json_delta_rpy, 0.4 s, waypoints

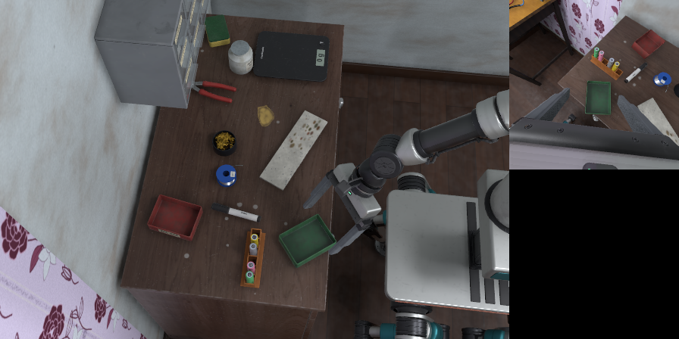R 500 126 147, 41 28 -87, 53 -85 -3, 117. Camera 578 608 1425, 7 -43 -90, -99 -12 -2

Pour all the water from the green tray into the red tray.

{"arm": {"position": {"x": 17.0, "y": -12.9, "z": -51.1}, "rotation": {"roll": 0.7, "pitch": -4.6, "yaw": 4.2}, "grip": 0.89}}
